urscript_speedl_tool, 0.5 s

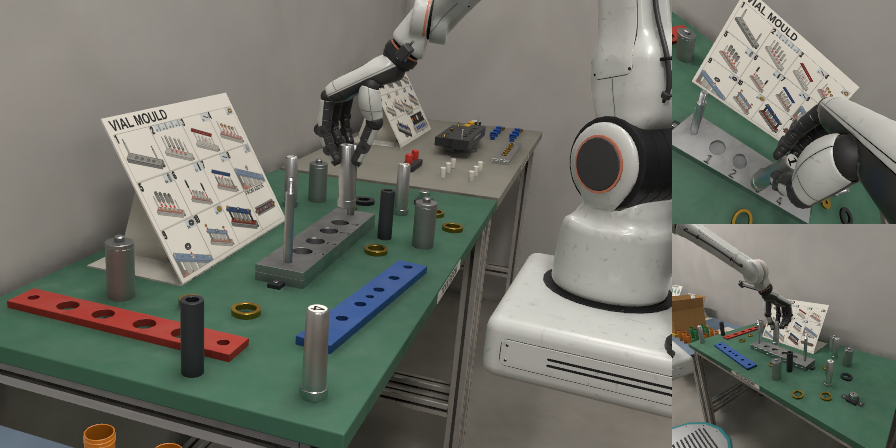R 38 286 1349, 1 100 1, -94 0 35, 17, tips 21 50 175, 31 86 177, 5 90 178, -18 83 173, -40 86 155. Base. Camera 480, 2 30 95, 100 -5 0

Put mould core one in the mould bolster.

speedl(in_tool([0.184, 0.067, 0.078, 0.00, 0.00, -0.13]), a=5)
rq_move(251)
set_thumb([0.000, 0.000, 0.000])
set_index([0.000, 0.000, 0.000])
set_middle([0.000, 0.000, 0.000])
set_ring([0.000, 0.000, 0.000])
set_little([0.000, 0.000, 0.000])
set_base([0.000, 0.000, 0.000])
